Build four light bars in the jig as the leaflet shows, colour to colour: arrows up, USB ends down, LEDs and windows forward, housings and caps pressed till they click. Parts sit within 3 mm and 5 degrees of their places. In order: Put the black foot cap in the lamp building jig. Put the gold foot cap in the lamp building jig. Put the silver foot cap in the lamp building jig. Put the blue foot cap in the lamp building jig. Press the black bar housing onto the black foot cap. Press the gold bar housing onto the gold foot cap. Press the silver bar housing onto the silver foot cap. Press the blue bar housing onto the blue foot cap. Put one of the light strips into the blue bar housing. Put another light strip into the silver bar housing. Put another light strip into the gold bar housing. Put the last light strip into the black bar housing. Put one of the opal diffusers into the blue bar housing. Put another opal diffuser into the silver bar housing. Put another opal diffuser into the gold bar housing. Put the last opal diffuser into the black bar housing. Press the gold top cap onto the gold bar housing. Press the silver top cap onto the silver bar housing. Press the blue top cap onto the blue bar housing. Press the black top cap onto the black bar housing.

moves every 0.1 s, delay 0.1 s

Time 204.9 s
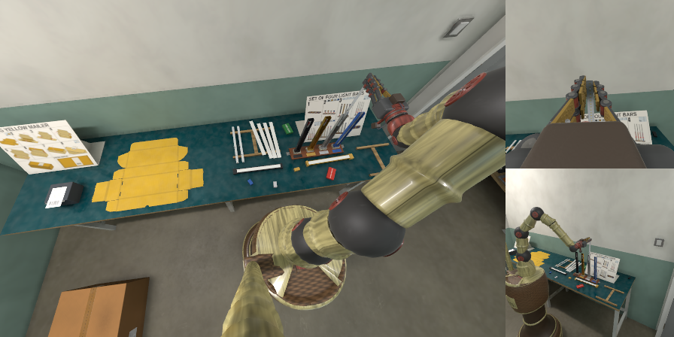C564 R621616406485500599599504515014e580537290 E491564

hold
hold
hold
R499499498
R499502498
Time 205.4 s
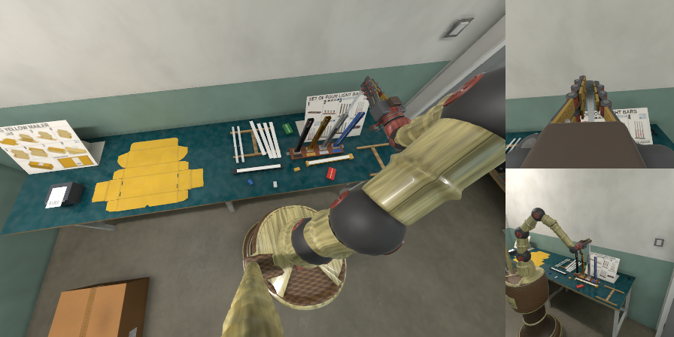C564 R621618406485500599599504515014e581538291 E491564

R499504498
R499504499
R499504498
R498504498
R498504498
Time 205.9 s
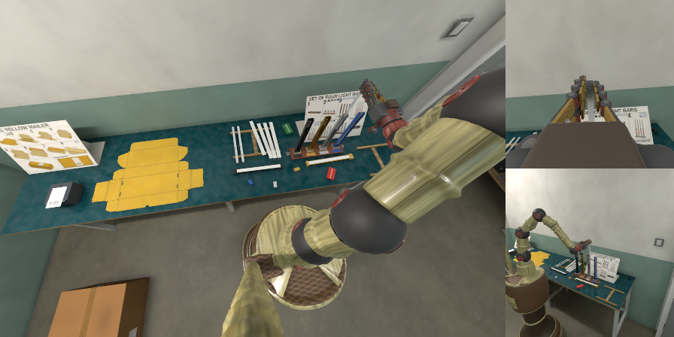C564 R621621406485500599599504515014e582540292 E491564

R498504498
R499504498501500500500
R499504498
hold
hold
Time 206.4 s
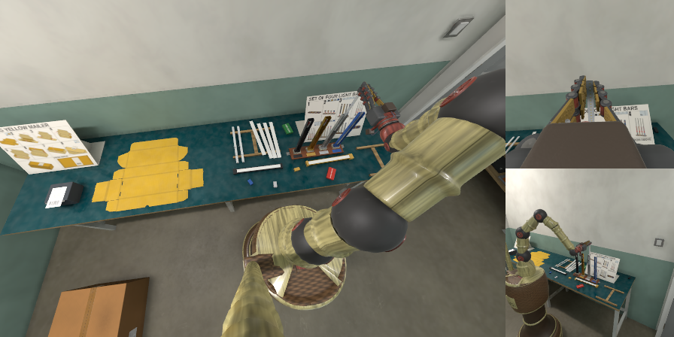C564 R621624406485500599599504515014e584541293 E491564

hold
hold
R499501498
R499505498
R498512498
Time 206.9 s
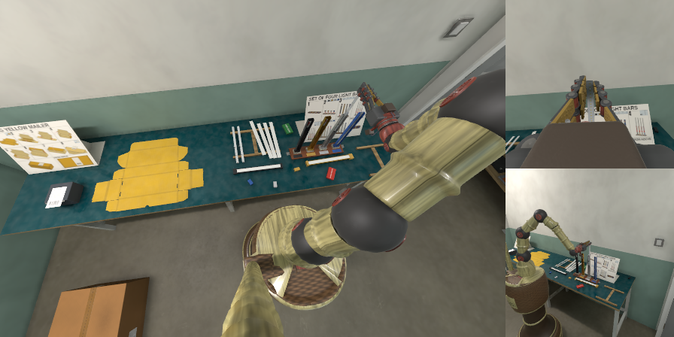C564 R621625405485500599599504515014e584541294 E491564

R498517498501500499500
R498523497
R498527496501501499500
R497529496
R496530496501501499500
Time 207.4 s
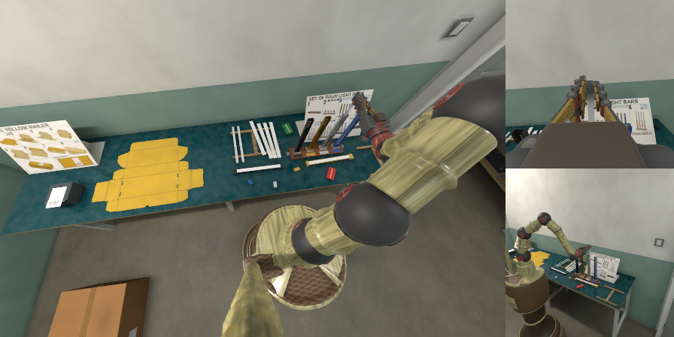C564 R620637405486499599599502514014e589547298 E491564

R497529496
R497528496501501499500
R498524497501501499500
R498520497
R498513497501499500500
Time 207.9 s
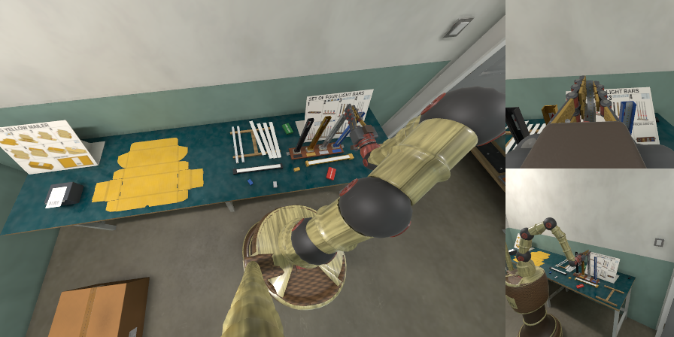C564 R619653403487497599599501513014e596558305 E491564

R498507498501498500500
R499503498
hold
hold
hold
R499498499500500500514
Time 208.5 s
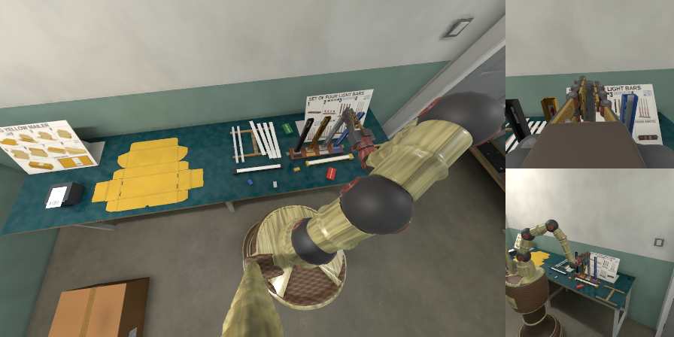C564 R619656403486496599599501514014e599562307 E491564

hold
hold
hold
hold
hold
hold
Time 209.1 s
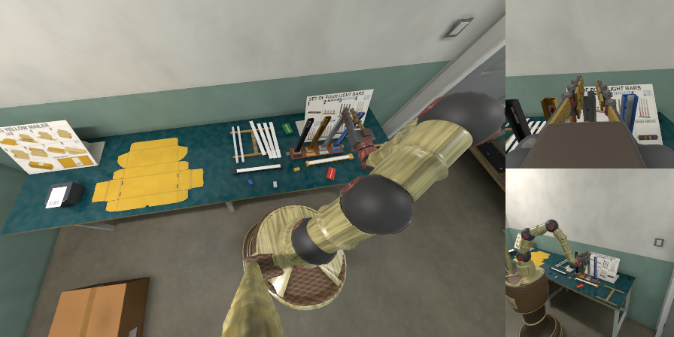C564 R619656403486496599599501515028e599562307 E491564

hold
hold
hold
R500496496
R500494492500499499500
R499490489
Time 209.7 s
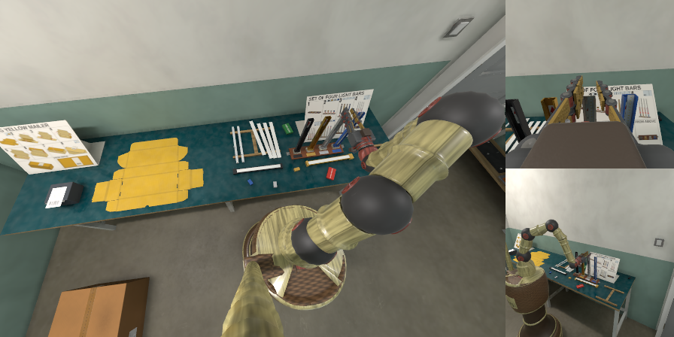C564 R619656402486496599599501514029e599562307 E491564

R496486489500500500497
R488479492
R478474498499498501500
R466472507496498503500
R457475515493499505500
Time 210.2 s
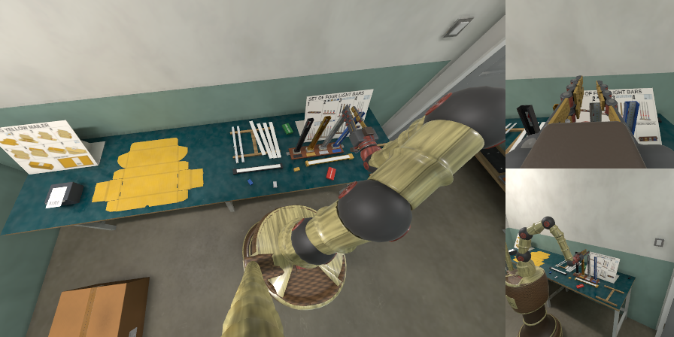C564 R614648399484497599599501516029e593554302 E491564

R452483521489500507500
R450493525485501510500
R448503527483502510500
R447510528482502509500
R446515526482502507500
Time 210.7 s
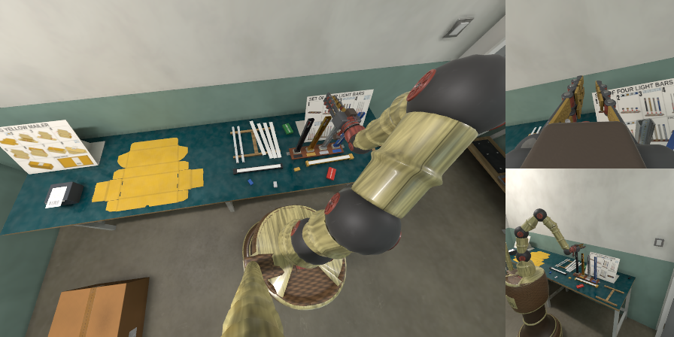C564 R590642411485517597597519512026e572540299 E491564

R445518525482501504500
R444520523483500502500
R445521523484499500500
R446524522485498498500
R447526522485498497500
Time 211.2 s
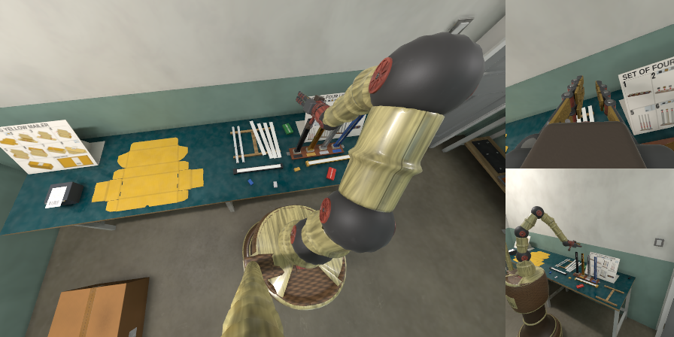C564 R561653425485546588596528503025e557537304 E491564

R448529521485499495500
R450530522485499493500
R452532523485498492500
R456533523485499490500
R464530519487499490500
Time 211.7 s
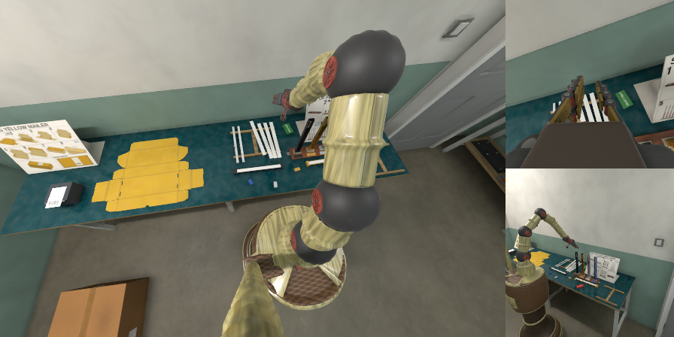C564 R534669438489570571598517498026e544543318 E491564

R472524513490499491500
R478520511491499492500
R475526512489499491500
R469536515486498489500
R463541514483497489500
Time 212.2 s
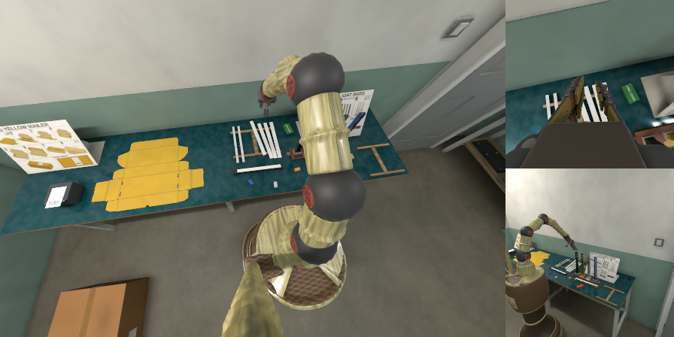C564 R518684447502585553600499498026e531559330 E491564

R460541507481496492500
R458539499481496496500
R456537493482495500500
R455536491483496504500
R456537492486497507500
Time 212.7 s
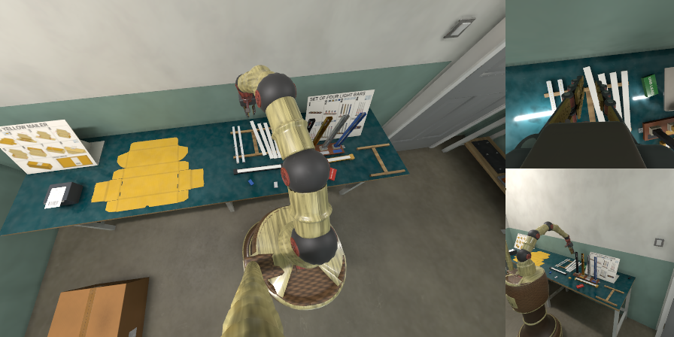C564 R496707449511597522599487508026e516583348 E491564

R461536496489498507500
R471532499493498506500
R482525501497499505500
R493515501500498503500
R499506500501498502500
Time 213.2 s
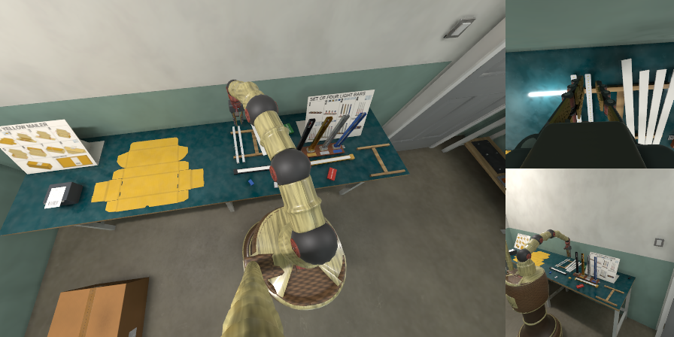C564 R477726447501600503599498513026e510608356 E491564

hold
hold
R501499500
hold
hold
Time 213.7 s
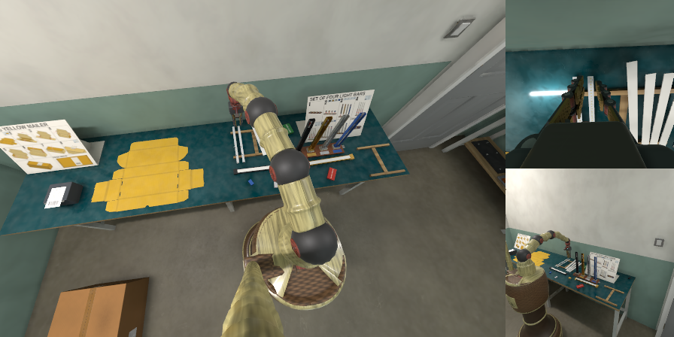C564 R476728448500600504599500515026e509609357 E491564

hold
hold
R503497498
R504497499
hold
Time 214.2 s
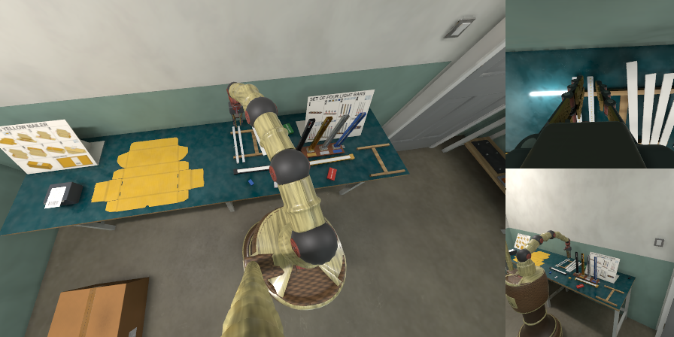C564 R477728448499600504599500515026e509609357 E491564

hold
hold
R501498498
R501500498
R501503498
R501507498
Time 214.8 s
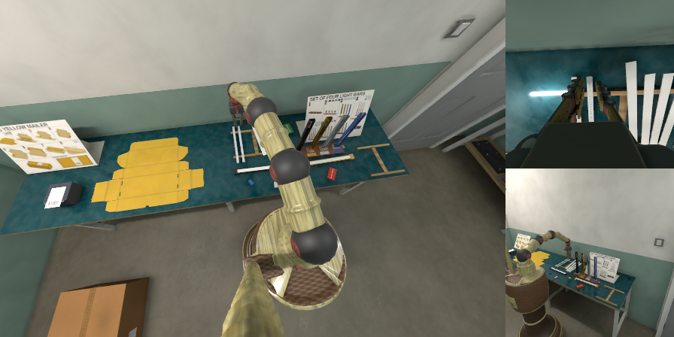C564 R477728448499600504599500515026e510609357 E491564

R501511498
R501513498
R501513498501500500500
R501509499
R501504499
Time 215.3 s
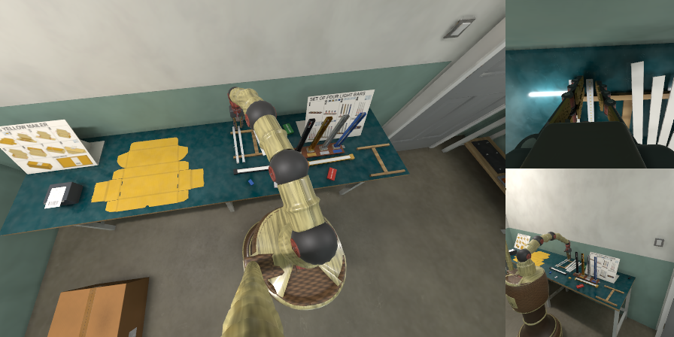C564 R477736447500600504599500515026e509614358 E491564

R501500499
hold
R501498499500500500482
R501498499
hold
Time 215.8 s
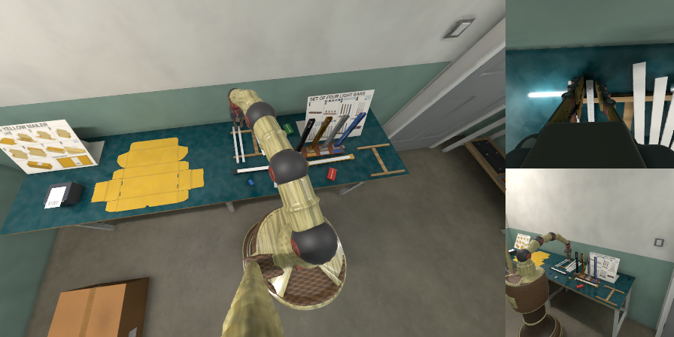C564 R477737448500600504599500515025e509615358 E491564

hold
hold
hold
hold
hold
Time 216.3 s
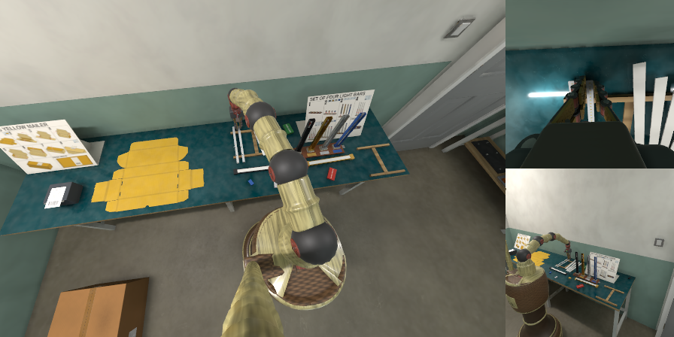C564 R477737448500600504599500515015e509615358 E491564

hold
hold
hold
hold
R501494498
R502489498
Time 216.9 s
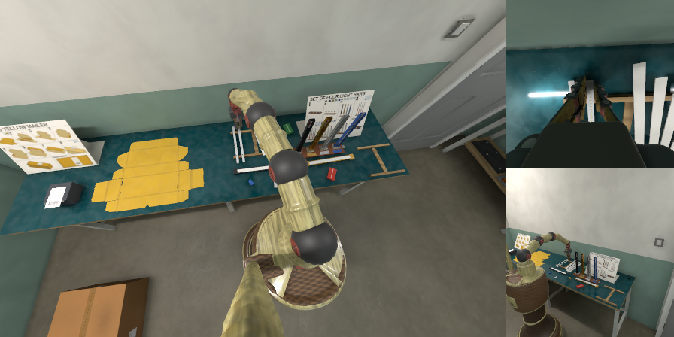C564 R477737448500600504599500515014e509615358 E491564

R506479496500500499500
R511470495501500498500
R520461493502501497500
R530456493504502496500
R538453499508503494500
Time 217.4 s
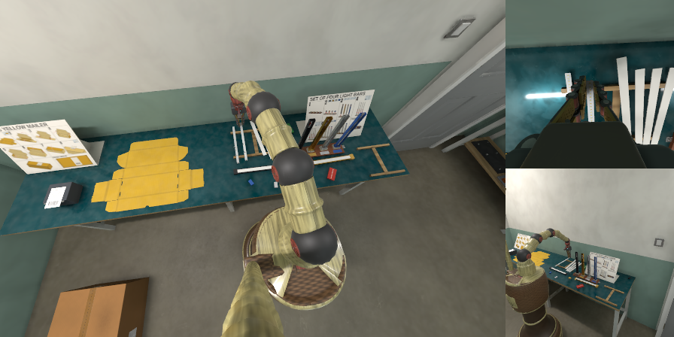C564 R483723446503600507599496514014e511602355 E491564

R541452506512504493500
R540451513516504494500
R538449517519505495500
R535446517520505498500
R531442515520504501500
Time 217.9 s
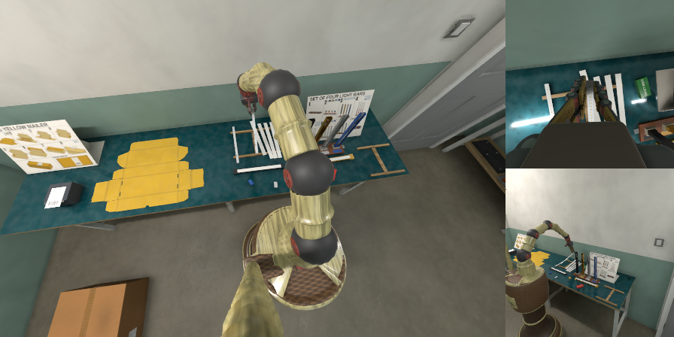C564 R503698451513593533599485504014e519577345 E491564

R527439510520504505500
R525438505519503507500
R523437499518502509500
R522437495517501510500
R522438491515501511500
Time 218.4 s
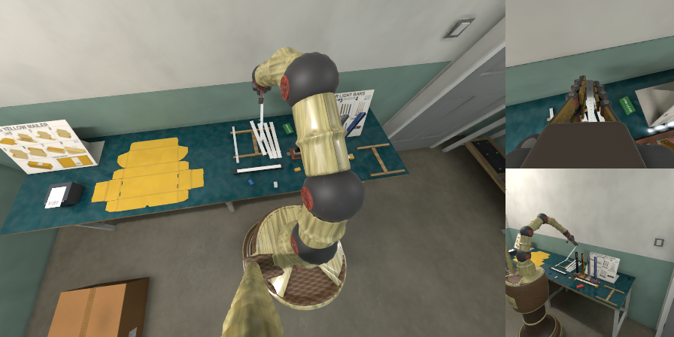C564 R516665455506577564600497495014e530556326 E491564

R522439488514500511500
R524440485514499510500
R526441483513499509500
R528443482513499508500
R530444481513499507500
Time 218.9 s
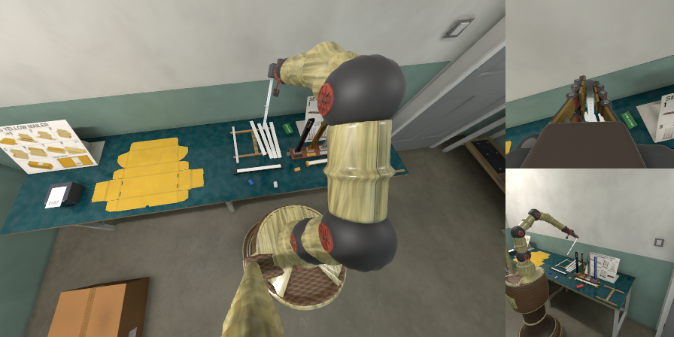C564 R528633449492557582599517498014e541543303 E491564

R533447480513500505500
R535447479513500504500
R537449478512500503500
R538451477512500502500
R540453476513500501500
